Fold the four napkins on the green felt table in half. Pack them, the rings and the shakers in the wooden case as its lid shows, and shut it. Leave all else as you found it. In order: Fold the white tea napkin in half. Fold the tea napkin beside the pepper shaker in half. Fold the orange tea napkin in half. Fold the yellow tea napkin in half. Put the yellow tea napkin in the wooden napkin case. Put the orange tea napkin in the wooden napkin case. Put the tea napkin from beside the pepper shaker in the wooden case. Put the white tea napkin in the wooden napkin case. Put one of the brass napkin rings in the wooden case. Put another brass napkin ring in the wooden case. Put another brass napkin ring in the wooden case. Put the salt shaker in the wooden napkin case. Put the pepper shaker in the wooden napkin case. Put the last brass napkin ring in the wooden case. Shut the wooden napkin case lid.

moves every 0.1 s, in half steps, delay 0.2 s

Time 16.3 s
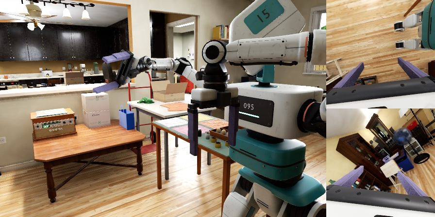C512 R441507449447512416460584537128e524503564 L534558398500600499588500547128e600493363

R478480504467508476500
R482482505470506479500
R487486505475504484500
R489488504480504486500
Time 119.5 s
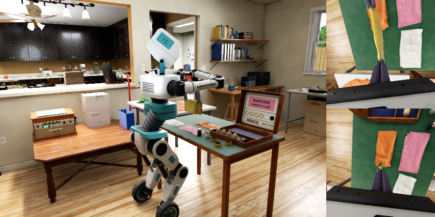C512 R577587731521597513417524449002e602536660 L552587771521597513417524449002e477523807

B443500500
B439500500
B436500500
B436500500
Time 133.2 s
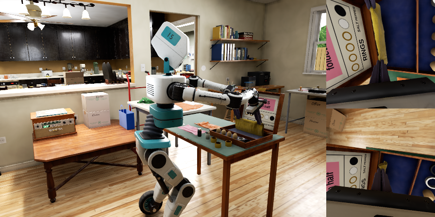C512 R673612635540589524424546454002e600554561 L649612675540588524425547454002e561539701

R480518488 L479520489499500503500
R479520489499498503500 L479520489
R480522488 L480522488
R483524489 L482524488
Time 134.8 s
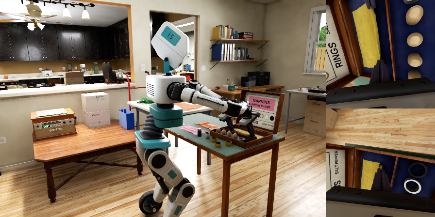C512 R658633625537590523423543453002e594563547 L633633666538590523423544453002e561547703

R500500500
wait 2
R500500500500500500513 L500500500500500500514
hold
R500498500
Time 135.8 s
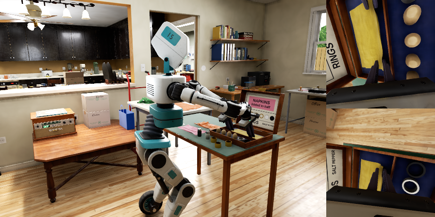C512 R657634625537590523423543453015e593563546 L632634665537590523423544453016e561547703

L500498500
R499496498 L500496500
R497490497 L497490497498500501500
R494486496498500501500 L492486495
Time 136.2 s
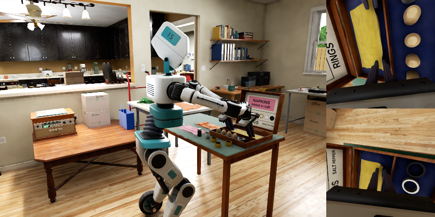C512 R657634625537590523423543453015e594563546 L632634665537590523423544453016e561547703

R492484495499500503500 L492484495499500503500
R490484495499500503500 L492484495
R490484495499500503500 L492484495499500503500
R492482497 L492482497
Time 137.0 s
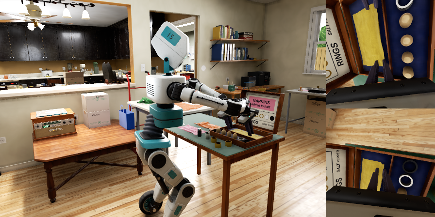C512 R655627623535591522422541452015e594560544 L630627664536591521422542453016e560543705

R509478507 L509478507
L503494501
hold
hold
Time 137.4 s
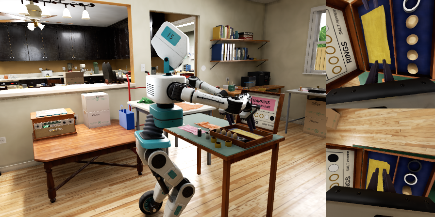C512 R658620626537590523423543453015e595558546 L633620666537590522423543453016e560539705

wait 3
L499500498
hold
hold
R503502501500500500496 L503502501502500499496
R514508508501500497500 L514510508
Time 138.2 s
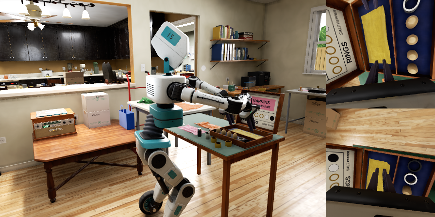C512 R658620626537590523423543453015e595558546 L633620666537590522423543453016e560539705

R525516516503500497500 L525516516501500497500
R531522518503500497500 L531520520502500495496
R531520520502500495497 L531520520502500495497
R531520518502500495500 L531520518502500495500
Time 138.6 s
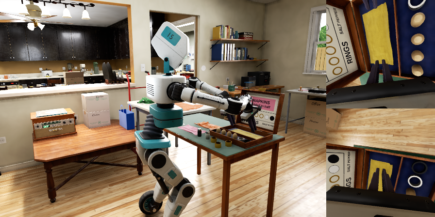C512 R662622628538589524424545453011e595559548 L637622668538589523424545453010e561541704

R531520520502500495497 L531520518503500497497
R533518519 L533520519503500497500
R530518516503502497500 L531518518502500495500
R520518514503500497500 L520518512
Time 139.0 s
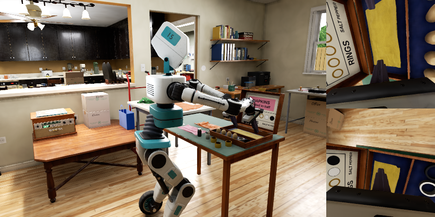C512 R669627632541588525425548454000e597562554 L644626672541588525425548454000e561545702

R511518506502500495500 L511518506501500497500
R508518503 L508518505501500497500
R506518504501500497500 L508516503501500497500
R507516506501500497500 L506516504501500497500
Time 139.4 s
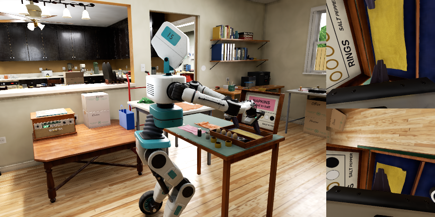C512 R673631634543586527426551455000e597564558 L648631675543586526426550455000e561549699

R506516504 L506518504501500497500
R505514502 L505514502
R502510499 L503510501
R500506500 L500506500
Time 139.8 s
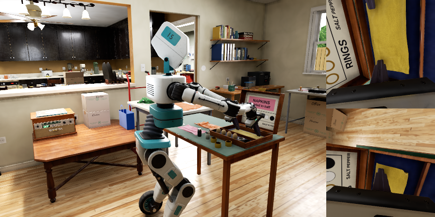C512 R674634635544586527427552455000e597566560 L649634676544586527427552455000e561551698

R500506500 L500506500
L500504500
R500502500
hold
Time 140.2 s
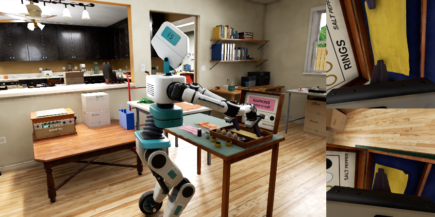C512 R674636635544586527427552455000e596567560 L650636676544585527427552455000e561553697

hold
hold
R500502500 L500504500
R500504500
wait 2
R503504501500500500500 L503504501
R503504503 L506504504
R505504502 L508504505
R506504504 L511504506
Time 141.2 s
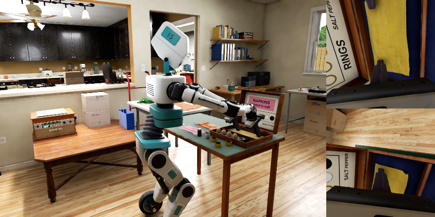C512 R674636635544585527427552455000e596567561 L650636676544585527428552455000e561553697

R506504504 L511504506
R506504504 L508504505
R505504502 L508504505
R505504502 L509504507
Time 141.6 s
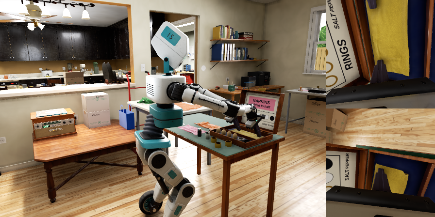C512 R675636636545585527427552455000e597567562 L652636677544585527427552455000e561554695

R506504504 L509504507
R506504504 L508504505
hold
L503504501
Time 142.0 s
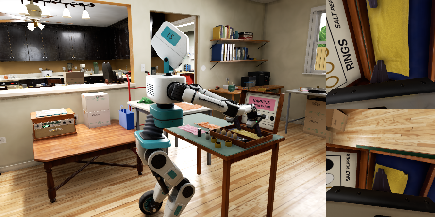C512 R676636637545585527427552455000e597567563 L653636678544585527427552455000e561554694

hold
hold
R499504498 L497504497
R497504497 L492504495
R495504498 L489504494
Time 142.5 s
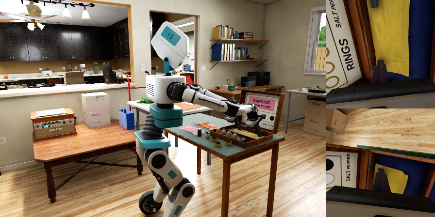C512 R677636637545585527427552455000e597567564 L654636679544585527427552455000e561555693

R494504496 L489504494
R494504496 L489504494
R494504496 L489504494
R494504496 L489504494
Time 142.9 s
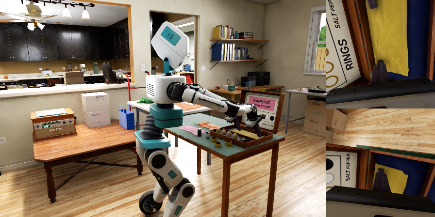C512 R676636637545585527427552455000e597567563 L652636677545585527428552455000e561554695

R494504496 L489504494
R494504496 L489504494
R494504496 L489504494
hold
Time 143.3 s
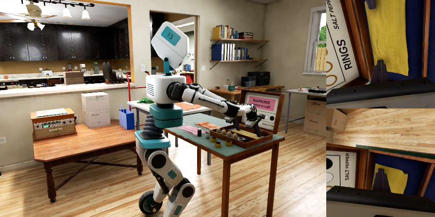C512 R675636636545585527427552456000e596567561 L650636676545585527428552455000e561553697

hold
hold
R497490497499500503500 L497492499
R494478496 L497478497499500503500
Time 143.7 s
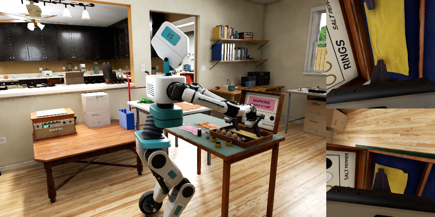C512 R674636636545585527427552455000e596567560 L649636675545585527428552455000e561553697

R497468497499500503500 L497468497497500503500
R492466497498500505500 L493466498498500505500
R471458498495500508500 L472460500497500508500
R449448502494500511500 L451448502494500511500
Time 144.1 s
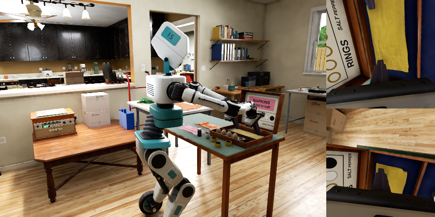C512 R673631635543586526426550455000e597565559 L648631675543586526427550454000e561550699

R439442504494500511500 L439442504492500512500
R439442502492500512500 L438444505492500514500
R439444502492500514500 L437444503492500514500
R439444502492500514500 L439444502492500514500
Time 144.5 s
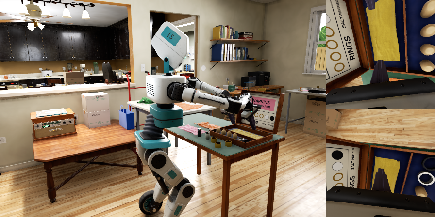C512 R662620635536590522423543453000e598560557 L637620675537590522423543453000e560541708

R439444502492500514500e508462503 L439444502492500514500
R438446505492500514500e508464510 L438446505493500516500
R436460516491500514500 L434460517493500516500
R434476530491500514500 L432476529492500514500
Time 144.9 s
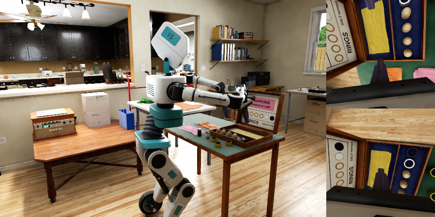C512 R649607635528595517419532451000e599553556 L624607676528595516419532451000e555533718

R432484535491500514500 L432484535491498514500
R431482533492500514500 L431484533491498516500
R431482533493500516500 L431482533493500516500
R433482532493500516500 L433482532492500514500
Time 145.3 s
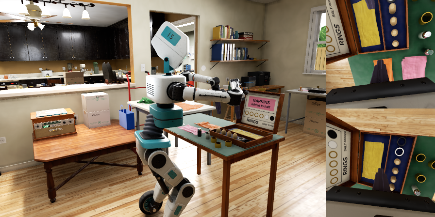C512 R634602641518598510416521449000e601549562 L609602682518598510417521449000e549529730

R434482534491500514500 L433482532491500514500
R434482534491500514500 L431484533491500516500
R431482533492500514500e500480545 L431482533493500516500
R436484529494500513500e500468539 L437484531492500514500
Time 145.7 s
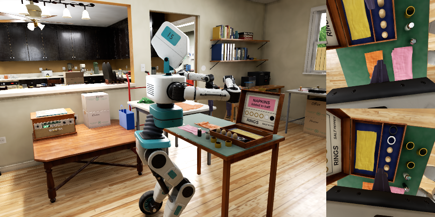C512 R619597649507600504415508448000e601547572 L594598689508600504415509448000e539528740

R462490517495498508500e500472522 L460490520
R488496507e499490509 L488496507500500504500
R500500500
hold
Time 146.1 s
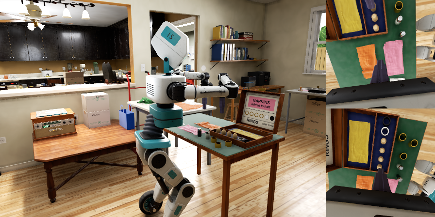C512 R608594654500600500415500447000e601542581 L583595694501600500415500448000e531528748

L500502500
hold
hold
hold
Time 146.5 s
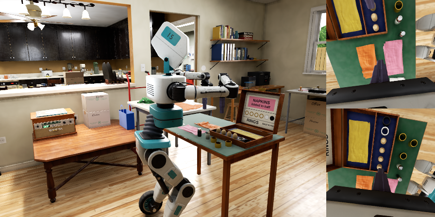C512 R608594654500600500415499447000e601542581 L583595694500600500415500448000e531528748

L501502502
hold
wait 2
R493518531500500500523 L492516529500500500523
R483534562 L483534560e455514534
